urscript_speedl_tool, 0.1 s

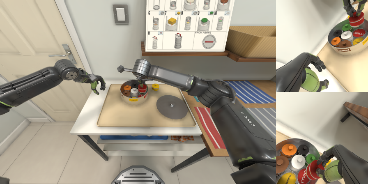R 29 368 465, 3 99 12, 21 -13 97, 9, tips 15 34 124, 24 56 125, 6 58 125, -10 43 56, -22 42 51. L -235 385 421, -1 100 -1, -34 -1 -94, 29, tips 15 -25 124, 24 -69 125, 7 -69 125, -10 -41 65, -21 -39 59. Base. Head 0 43. Camera 1282, 0 68 73, 100 0 0

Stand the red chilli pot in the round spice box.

speedl(in_tool([0.002, -0.009, 0.079, 0.00, 0.00, 0.00]), a=5) # right
rq_move(255) # right
set_thumb([0.011, 0.004, -0.001]) # right
set_index([0.000, 0.000, 0.000]) # right
set_middle([0.000, 0.000, 0.000]) # right
set_ring([0.000, 0.000, 0.000]) # right
set_little([0.000, 0.000, 0.000]) # right
speedl(in_tool([0.000, 0.000, 0.000, 0.00, 0.00, 0.00]), a=5) # left
rq_move(177) # left
set_thumb([0.000, 0.000, 0.000]) # left
set_index([0.000, 0.000, 0.000]) # left
set_middle([0.000, 0.000, 0.000]) # left
set_ring([0.000, 0.000, 0.000]) # left
set_little([0.000, 0.000, 0.000]) # left
set_base([0.000, 0.000, 0.00])
set_head([0.00, 0.00])
